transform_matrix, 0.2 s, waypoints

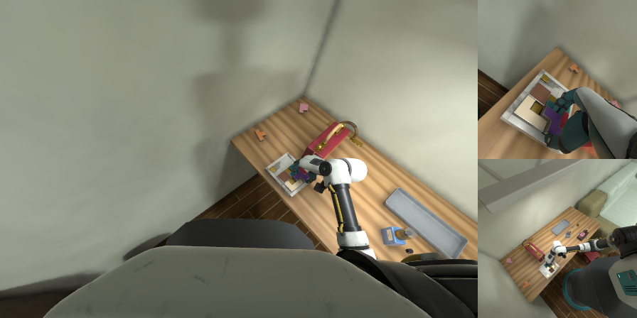R 391 -254 844, 0 -1 -100, 77 64 -1, 42, tips 15 16 125, 24 73 125, 7 72 125, -10 41 59, -22 40 54. Base. Camera 57 -2 1544, 50 2 -86, 3 -100 0
matrix: -0.636 0.771 0.005 0.391 0.771 0.636 -0.014 -0.254 -0.014 -0.005 -1.000 0.844; gripper: 0.042; thumb: 0.015 0.016 0.125; index: 0.024 0.073 0.125; middle: 0.007 0.072 0.125; ring: -0.010 0.041 0.059; little: -0.022 0.040 0.054
base: 0.000 0.000 0.000

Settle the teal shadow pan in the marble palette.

matrix: -0.637 0.771 0.002 0.391 0.771 0.637 -0.015 -0.253 -0.013 -0.008 -1.000 0.843; gripper: 0.026; thumb: 0.015 0.020 0.125; index: 0.024 0.071 0.125; middle: 0.007 0.071 0.125; ring: -0.010 0.041 0.060; little: -0.021 0.040 0.054
